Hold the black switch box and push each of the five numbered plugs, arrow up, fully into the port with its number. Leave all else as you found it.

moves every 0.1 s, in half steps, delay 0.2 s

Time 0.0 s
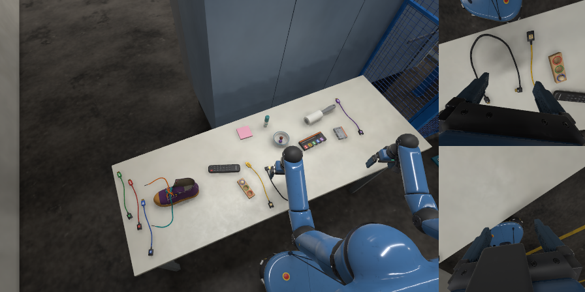C561 R692789379500600500600500495094e687738299 L568781362500600500400500505094e575746286

hold
R500480500506500501500 L500494500504496502500
R500452504516498500500 L500484502510488505500
R499432506524498501500 L498476502515480508500
R499420506532498499500 L496470502517474510500
R501418506536496500500 L496468502517472510500
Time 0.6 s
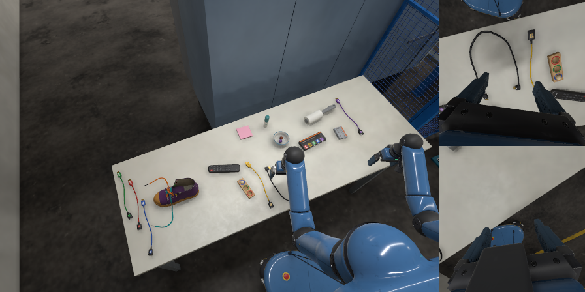C561 R692782380500600508600500496094e687739297 L568778363497600505400497499094e575746285

R499420508538496500500 L498470504517470510500
R501420510538496498500 L498472504515470510500
R501418510536496498500 L496474504515470510500
R499420510532498499500 L496474504515468510500
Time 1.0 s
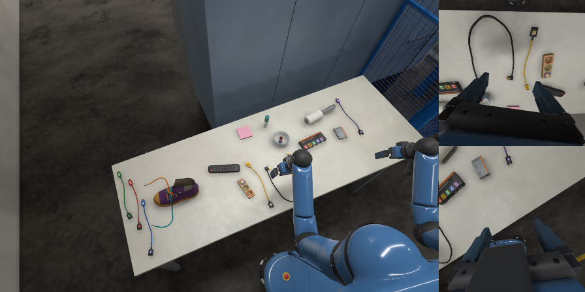C561 R691764381500594535600501498094e687743289 L568772363487598516403491476094e576747281

R499424506528498499500 L496474502515468508500
R502446504518498500500 L498474502515470506500
R502478502 L496474502517470506500
L496474504517470506500
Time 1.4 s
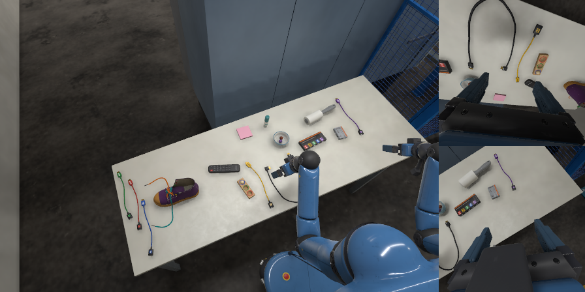C561 R691747383500583556600500501094e687744284 L567766364476594523413490452094e578747280

L498474504517470506500
L498474502519470506500
L496474500519472506500
L496472500520472504500
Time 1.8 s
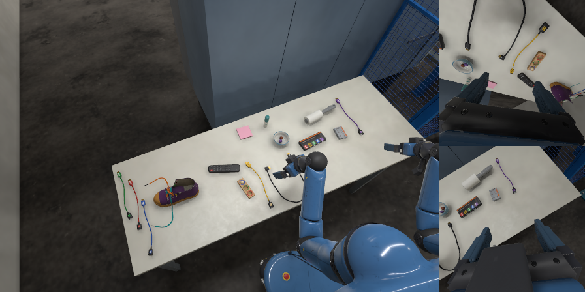C561 R692746383499582557600500501094e687744285 L566759365465589530429495430094e579748278

L496470502520470504500
L498468502520470504500
L498464502520472504500
L498464500518474502500
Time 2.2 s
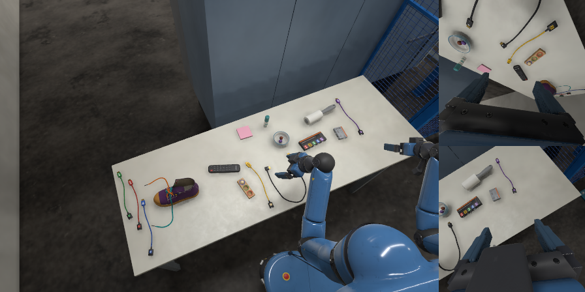C561 R692746383499582557600500501094e687744285 L565753365455582534447505416094e580747279

L496466500514478501500
L498476500510486501500
L500490500504494500500
hold
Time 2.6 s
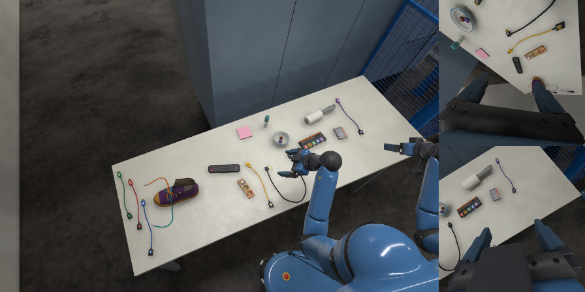C561 R692746383499582557600500501094e687744285 L565746365448578535460514409094e581747281

hold
hold
B502499502
B506498506
L500500500 B511496510
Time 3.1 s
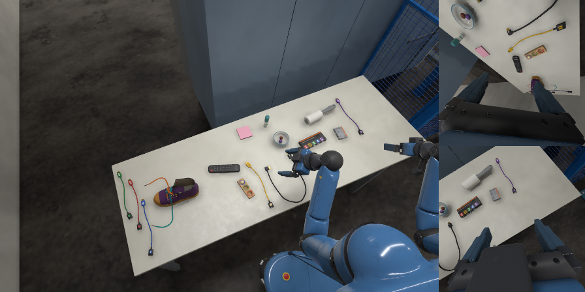C561 R691746383499582557600500501094e687744285 L564746365448578535461515409094e582747282

B515495514
B519493517
B523492520
R500500502 B526491524
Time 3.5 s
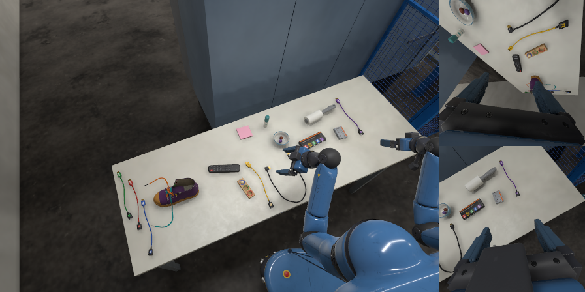C561 R688746390497582557600500504094e687744291 L562745367447578533465515408094e582747284

B528491527
B531490529
B533489530
B535488532
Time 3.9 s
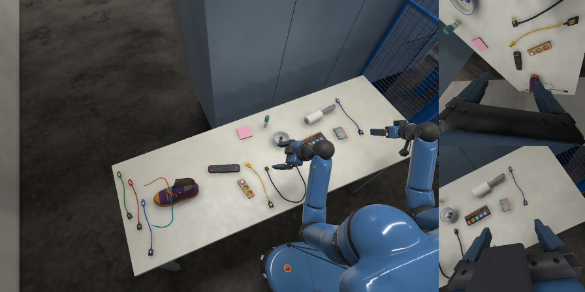C561 R681746406493582556599500512094e688744306 L557746374444578529472514405094e583747292

B536488533
B536488534
B536488534
B536488534
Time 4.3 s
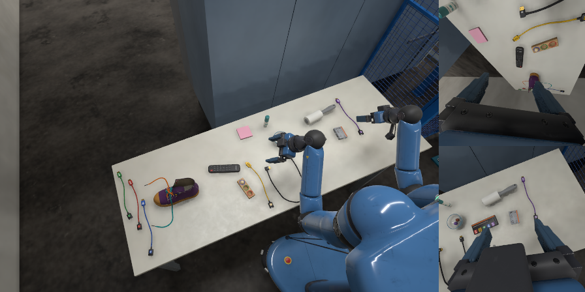C561 R668746428487582555597500523094e686744332 L548746382441578522483514403094e584747305

B535488532
B534489531
B532489530
B530490527
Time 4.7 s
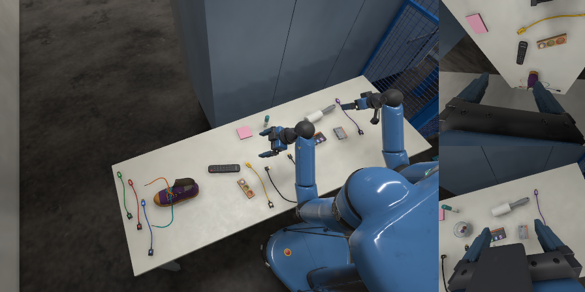C561 R656746445482582554595500532094e683744347 L541746388440578517491514401094e583747313

B527491524
B523492522
B519493519
B516494515
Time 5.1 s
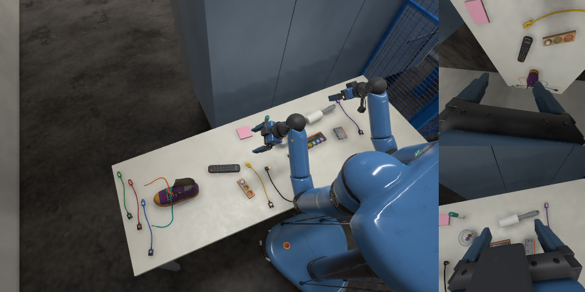C561 R644746459477582552592500539094e678744365 L534746393438578512499514401094e582747322

B512496511
B508497508
hold
hold
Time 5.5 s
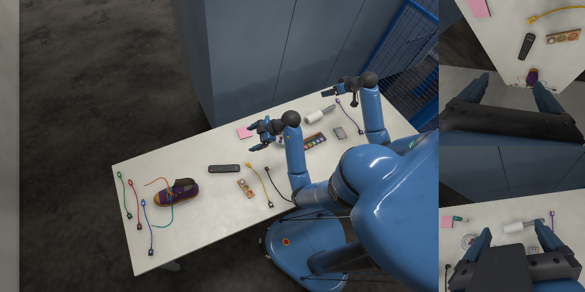C561 R637746466475582551590500543094e675744374 L530746395438578509504514401094e581747326

hold
hold
hold
hold
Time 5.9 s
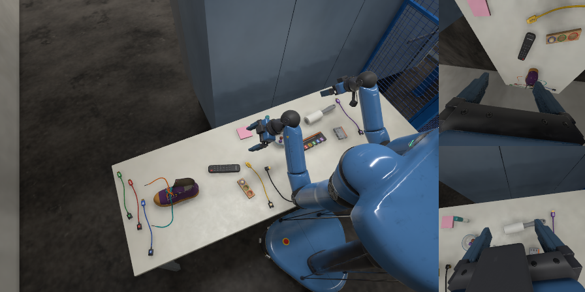C561 R636746466475582551590500544094e674744375 L529746395438578509504515401094e581747327

hold
R500506500 L500506500
R500518498e500518500 L500518498e500518500
R500532498e500536502 L500534498e500536502
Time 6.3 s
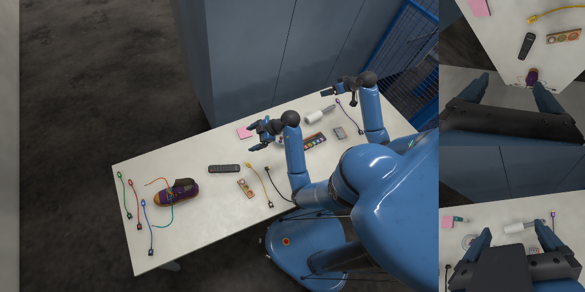C561 R636746466475582551590500544094e674744375 L529746395438578509504514401094e581747327

R500546500e500544500 L500546500e500544498
R500550502e502542496 L500550502e501542494
R500546500e500540496 L500544500e500540496
R500538498e500540500 L500538500e500540500
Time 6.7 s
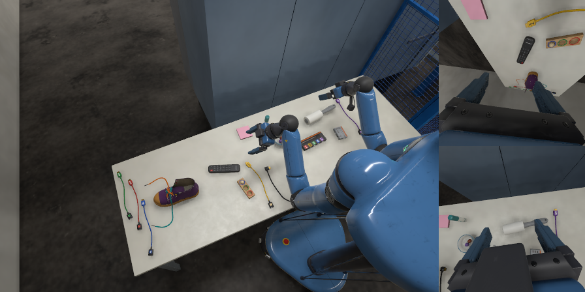C561 R636755466475582551590500544094e674751375 L529754395438578509504515401094e581753326

R500538498e500540500 L500538498e500540500
R500538500e500540502 L500538498e500540500
R500534500e500540504 L500534500e500540504
R500524500e497536508 L500524500e497536508
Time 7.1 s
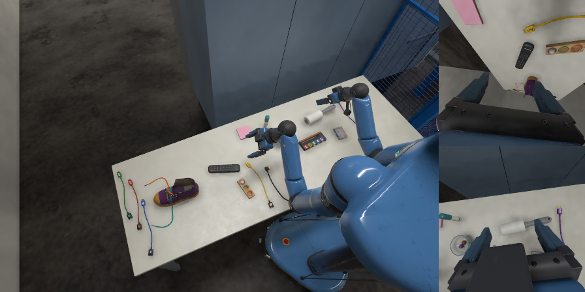C561 R636765466475582551590500544094e675762374 L529765395438578509504514401094e581765326

hold
hold
hold
hold
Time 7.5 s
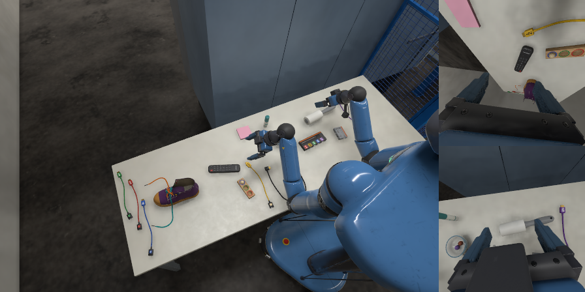C561 R636768466475582551590500544094e674767375 L529768395438578509504514401094e581769327

hold
R523514512494502497462
R547528529486504497500
R566538539479506494500
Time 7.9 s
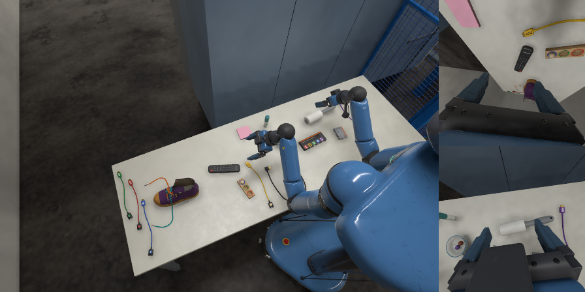C561 R637769466475583551590500544094e674766375 L529768395438578509504515401094e581769327

R580542545473508491500
R584544545469510489500
R582544543469510489500
R580542543469510487500 L500500500
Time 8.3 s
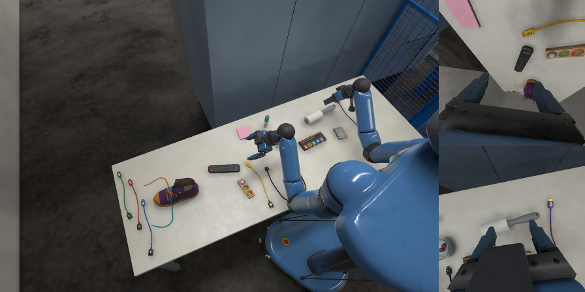C561 R652777475482592536592503539065e677763384 L529768395438578509504514401094e581769327

R580542543469510487500
R578546540469510487500
R572552540473510487500
R553556530481508490500
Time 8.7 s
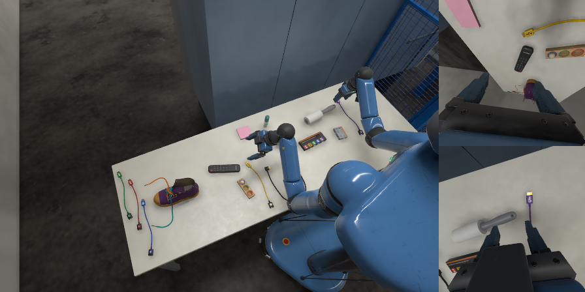C561 R670787485493599513595503531056e680755399 L529768395438578509504515401094e581769327

R533554515489506493500
R514532505
R504510500500500498500
hold
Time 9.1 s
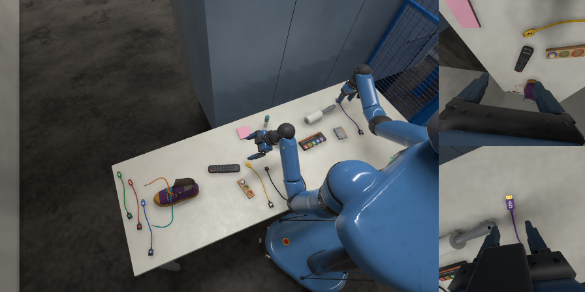C561 R681799490500600500597500525056e683746410 L529768395438578509504514401094e581769327

R498498500
hold
hold
R500512502500500500460
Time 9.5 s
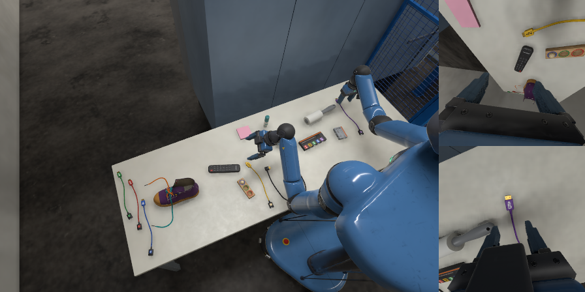C561 R681799490500600500597500526056e683746410 L529768395438578509504514401094e581769327

R499526506500502500460
R499540508500502500460
R499546510500502500500
R497542508500502500468
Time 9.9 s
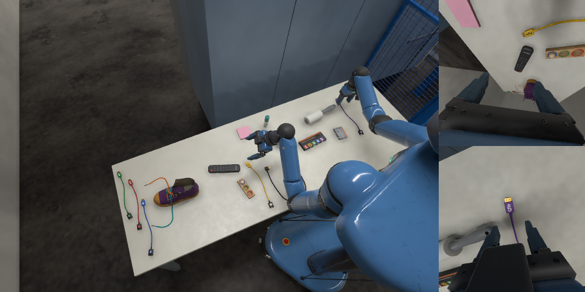C561 R681805491500600500597500525046e683745412 L529768395438578509504514401094e581769327

R497530506
R497516508
R497504510
R499500508
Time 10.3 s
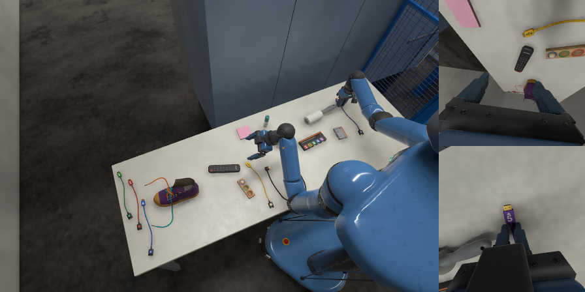C561 R680812493500600499597500524016e683743414 L529768395438578509504514401094e581769327

R500500504502500500486
hold
hold
hold
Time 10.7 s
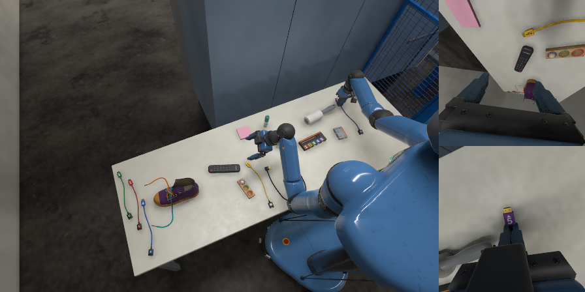C561 R680812494500600500597500524006e683741415 L529768395438578509504514401094e581769327

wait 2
R500470500502500500500 L501502508496510500500
R500438502506498501500 L502504516492520499500
R500414504512494503500 L504504519488528499500
R500400504518490504500 L504504519486532499500
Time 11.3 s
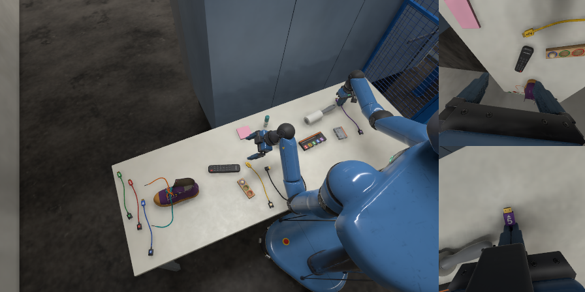C561 R680810494500600501597500524006e683742414 L529768396438578510501513401094e581769327

R500394504519486506500 L504504519484534498500
R498392504521484506500 L506504519484534498500
R496392504523480506500 L506504519484532496500
R492392503525478507500 L504506517484532496500
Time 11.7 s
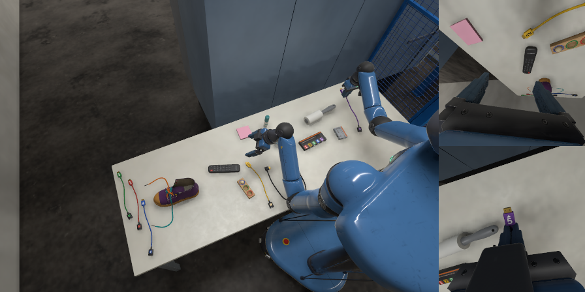C561 R680789495496599514595499531006e684747409 L530769400442580515478503403094e580769328

R483398494528478505500 L505504515484534498500
R471404485528478505500 L505504515486534499500
R459416474528476505500 L505504515486534499500
R447428464528476505500 L505504513486534499500
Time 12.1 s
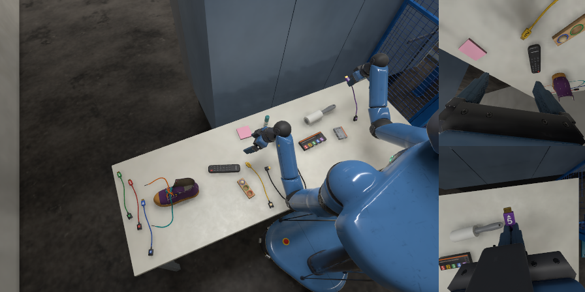C561 R676763495488593534588495546006e684750406 L532770405449584520451490414094e579768330

R435446453525476507500 L505504513486534499500
R425460446523476506500 L503504514488534501500
R418474439517476506500 L503502514488534501500
R414486435514474505500 L505502513488534499500
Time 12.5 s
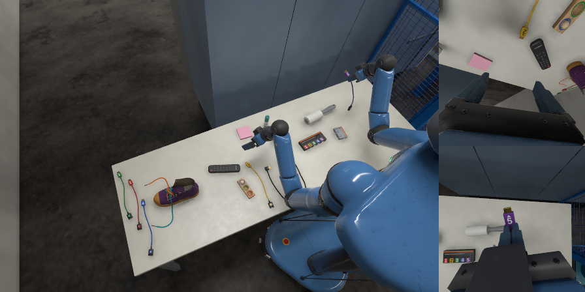C561 R666749487478585548580488558006e682754401 L533771407455586523432483428094e578768332

R415494433510474503500 L505502513488534499500
R415498431508476503500 L505504513490534501500
R415500431506478501500 L505504513490534501500
R415500431506478501500 L505502511490536501500
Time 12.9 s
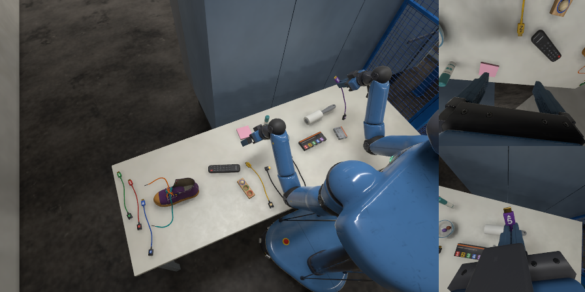C561 R648745473466578552569483571006e677760391 L533772410461588526416478451094e576767334

R417500429506478499500 L505502511490536501500
R417500429506480499500 L505504513492534501500
R417498431504482496500 L505504513492534501500
R419498431504484496500 L503502512492536501500
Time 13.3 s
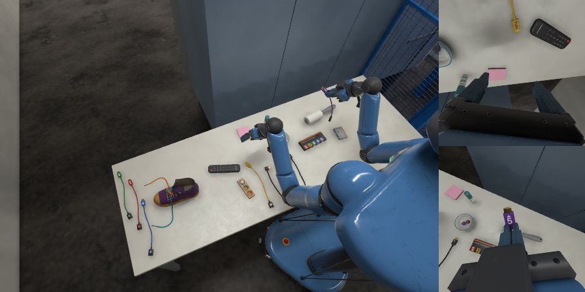C561 R629745458458576550556479580006e672763382 L534773413468590529406474477094e575766335

R419498431504484496500 L503502512494536501500
R420500433503486494500 L505502511494536501500
R432500441501490492500 L505502511494536501500
R449500452499492492500 L505502513496536502500
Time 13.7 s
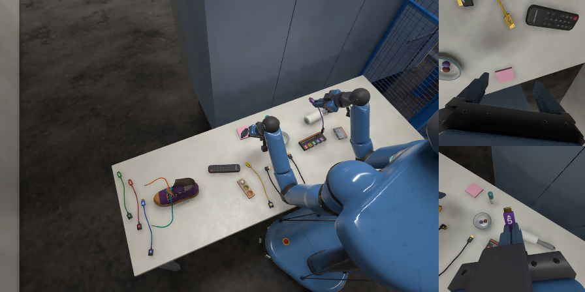C561 R611745442454575547545474586006e665765375 L535774416475592531404472505094e574765337

R470500475 L505502513496536502500
R491500493498498498500 L505502513496536504500
L507502513496536504500
L507502511498536502500
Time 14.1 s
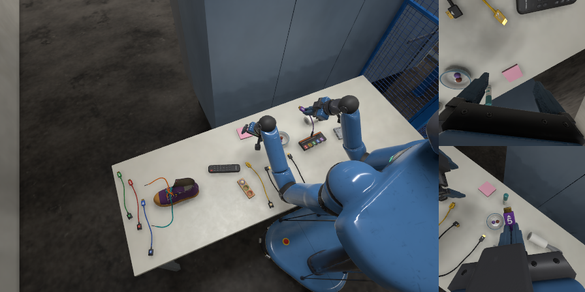C561 R599745432455577545538472588006e659764373 L536774419483593533410472533094e572765338

L505502511498536502500
L503502510498536502500
L505504511498536502500
L505504513500536502500
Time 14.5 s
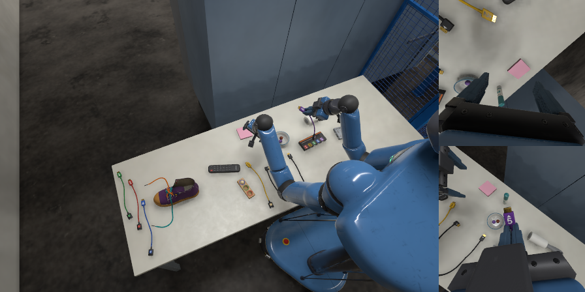C561 R599745432455578544538472588006e659764373 L537775422492593534426471560094e570763340

L505502513500538502500
L507502513500538502500
L505502511500536502500
L505502511502536502500
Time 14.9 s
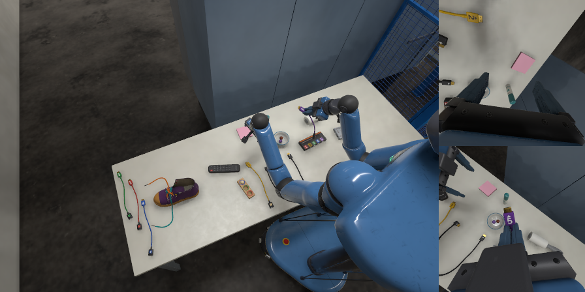C561 R599745432455578544538472588006e659764373 L538776424499594535444471577094e568762342

L505502513502536502500
L505502513502536502500
L507502513504536502500
L507502515504536500500
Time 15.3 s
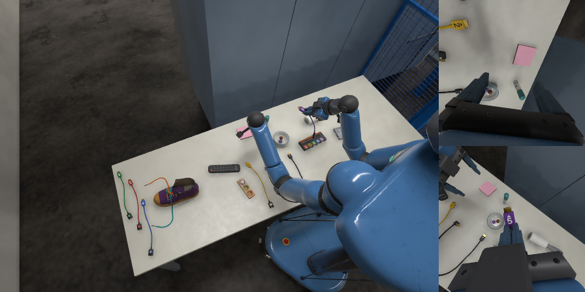C561 R599745432455578544538472588006e659764373 L540777427509594534471469591094e566760345

L505502515504536500500
L505502513504536500500
L507502515504536500500
L507504515504536500500
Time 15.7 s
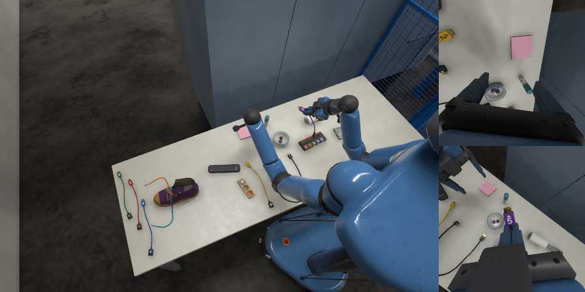C561 R599745432455578544538472588006e659764373 L541777430517593533498467594094e563758348

L506504517504536498500
L506504517502534496500
L506502517498528496500
L507504515494518495500
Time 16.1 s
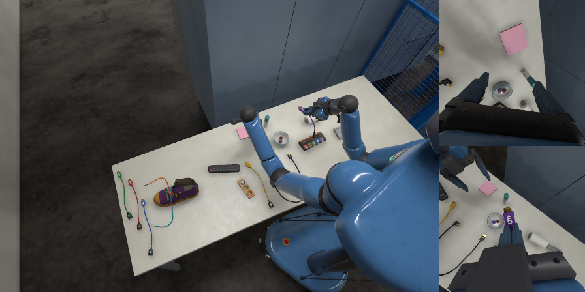C561 R599745432455578544538472588006e659764373 L542778433526592530521464591094e562756351

L503502508494508497500
hold
hold
hold
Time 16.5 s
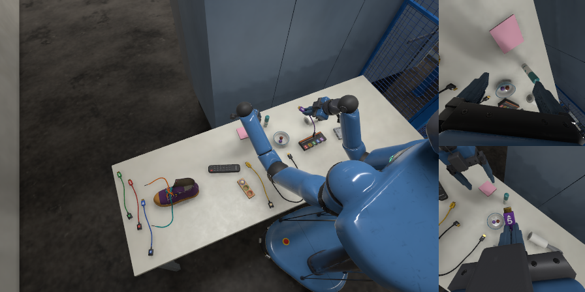C561 R599745432455578544538472588006e659764373 L543779437533592523534466588094e559752356

hold
hold
B498503494
B496507484
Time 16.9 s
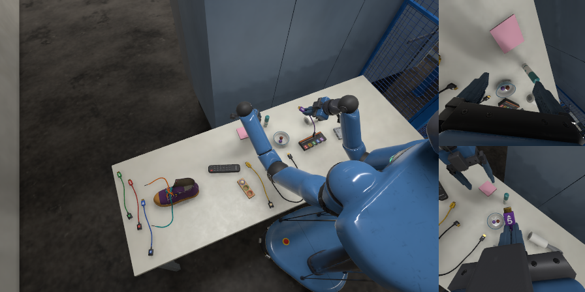C561 R599745432455578544538472588006e659764373 L543779436532592523533466588094e559752356

B493512473
L500498498 B490516462
B488521452
B486525444
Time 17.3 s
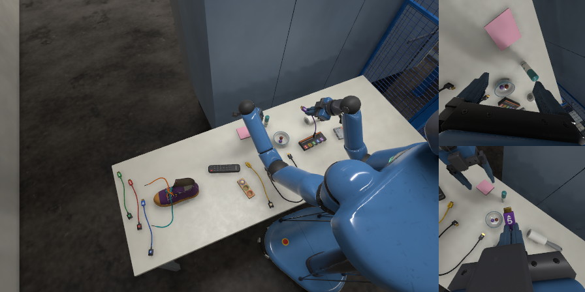C561 R603746432457578546542472586006e660764370 L547779439533592521537466586094e559752357

B484528437
B483531431
B483533427
B482534424
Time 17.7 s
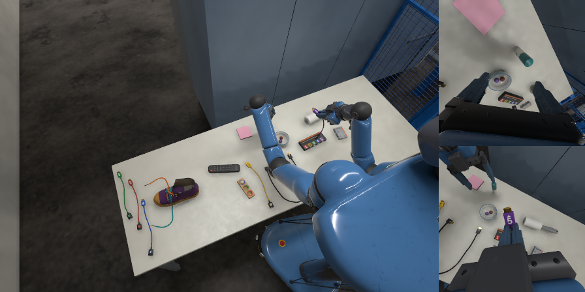C561 R617745427466578552556472578006e662764356 L563779443537592515551466579094e561752361

B482534423
B482534424
R500500500 B483533427
B484530432
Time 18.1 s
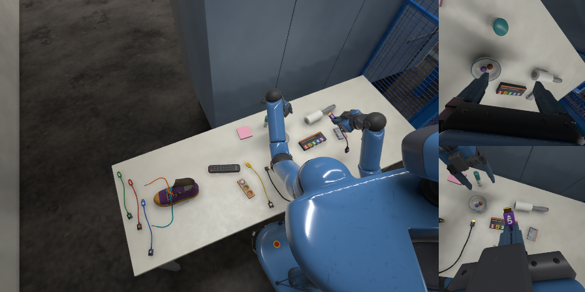C561 R633745417479578559572472563006e662764338 L585779446539592507568466565094e564752366

B485527438
B486524445
B489520454
B491515464
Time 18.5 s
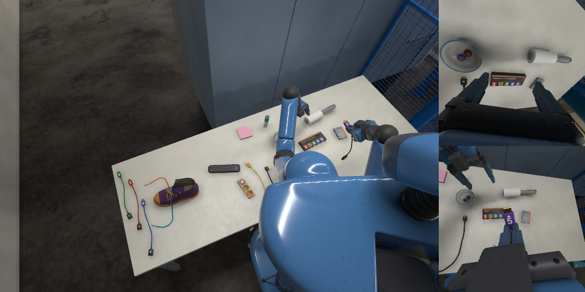C561 R646745406492578562584472546006e657764322 L605779443540592498580466549094e568752370

B493511475
B496506486
hold
hold
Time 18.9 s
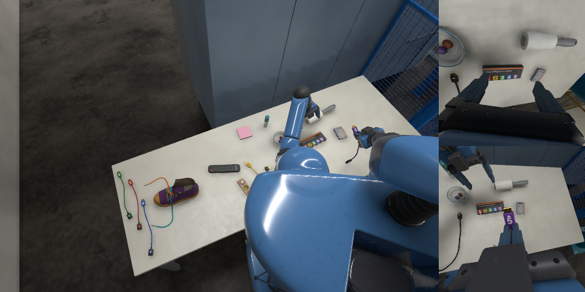C561 R652745398499578563589472536006e653764314 L615779440539592494585466539094e571752372

hold
hold
hold
hold
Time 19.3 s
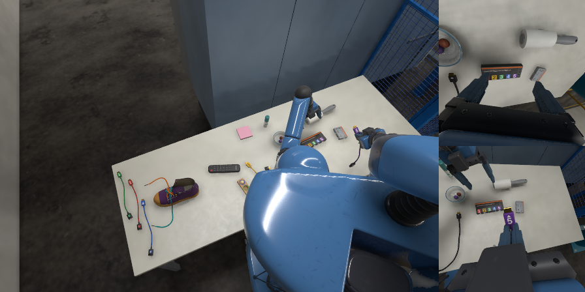C561 R653746398499578563589472536006e653764313 L617779440539592493586466539094e571752372

hold
hold
hold
hold
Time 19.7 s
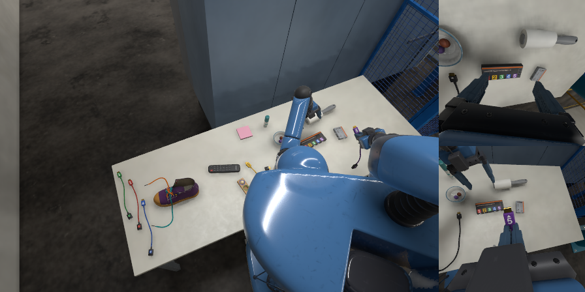C561 R653745397499578563589472536006e653764313 L616779440539592493586466539094e571752372

hold
hold
hold
hold
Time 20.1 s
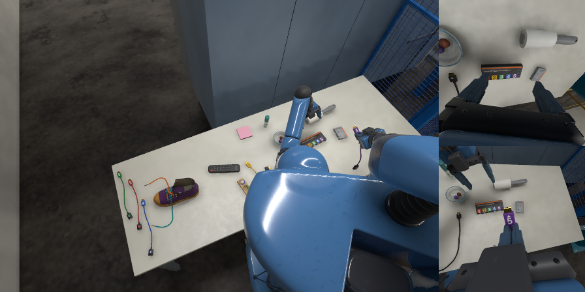C561 R653745398499578563589472536006e653764313 L616779440539592493586466539094e571752372

hold
hold
hold
hold
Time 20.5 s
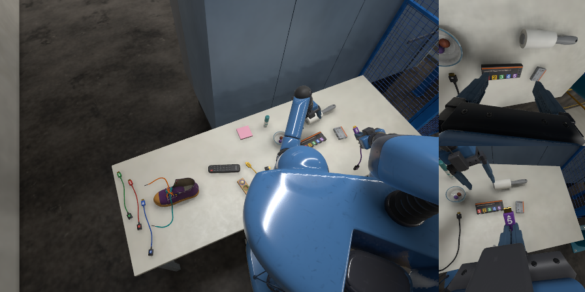C561 R653745398499578563589472536006e653764313 L616779440539592493586466539094e571752372

hold
hold
R497524508496500500500 L505520494496500502500
R494550515490500501500 L511542489489500505500
